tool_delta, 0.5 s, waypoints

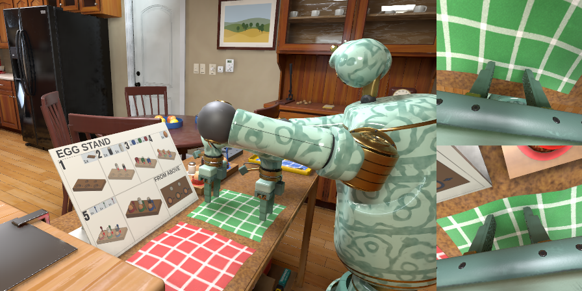R -3 448 915, 0 100 0, 52 0 86, 45. L 170 449 811, 0 100 -1, 51 1 86, 45. Base. Camera 1252, 1 28 96, 100 -4 0

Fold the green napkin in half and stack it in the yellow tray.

R500500513500500500500 L500499512500500500500 B500500500
